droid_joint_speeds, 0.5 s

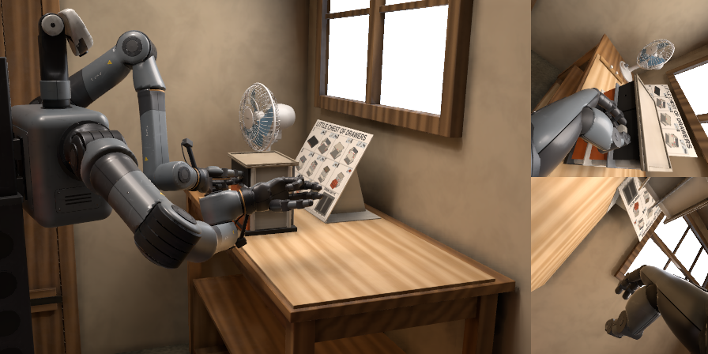R joints -1 73 -33 128 -52 -72 21, 518 -357 935, 52 -84 12, 83 53 15, 50, tips 17 14 124, 27 80 125, 6 80 125, -13 40 67. L joints 137 13 -131 128 57 -84 -84, 530 -10 922, 96 -28 -1, -25 -87 42, 13, tips 18 -30 124, 25 -60 125, 6 -59 125, -13 -42 57. Torso joints 513. Base. Camera -305 -1362 1262, 55 80 -21, 82 -57 1

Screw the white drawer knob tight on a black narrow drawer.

[0.00, 0.00, 0.00, 0.00, 0.00, 0.00, 0.00, 0.48, 0.000, 0.000, 0.000, 0.000, 0.000, 0.000, 0.000, 0.000, 0.000, 0.000, 0.000, 0.000, 0.00, 0.00, 0.00, 0.00, 0.00, 0.00, 0.00, 0.74, 0.000, 0.011, 0.000, 0.002, -0.014, 0.000, 0.000, -0.014, 0.000, 0.000, 0.002, 0.012, 0.000, 0.000, 0.000, 0.000]
